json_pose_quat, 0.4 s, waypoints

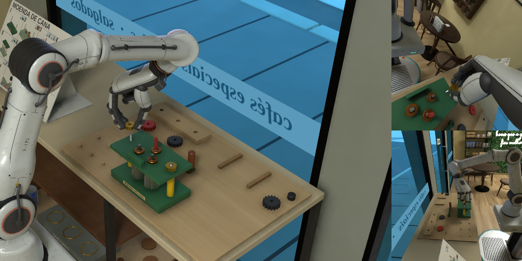R 508 99 190, 1 2 -100, -52 86 1, 20, tips 22 45 176, 34 86 178, 9 87 178, -14 61 79, -31 59 72. Base. Camera -379 -1063 1176, 58 58 -57, 73 -68 5
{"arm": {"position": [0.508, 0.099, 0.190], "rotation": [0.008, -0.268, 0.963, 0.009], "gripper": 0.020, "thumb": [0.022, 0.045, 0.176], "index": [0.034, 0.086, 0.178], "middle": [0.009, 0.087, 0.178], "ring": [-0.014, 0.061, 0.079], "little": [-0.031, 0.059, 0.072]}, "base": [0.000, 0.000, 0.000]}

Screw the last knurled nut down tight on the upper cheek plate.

{"arm": {"position": [0.509, 0.091, 0.177], "rotation": [-0.003, -0.286, 0.958, 0.001], "gripper": 0.005, "thumb": [0.022, 0.068, 0.169], "index": [0.032, 0.075, 0.174], "middle": [0.008, 0.073, 0.172], "ring": [-0.015, 0.061, 0.079], "little": [-0.031, 0.059, 0.073]}}
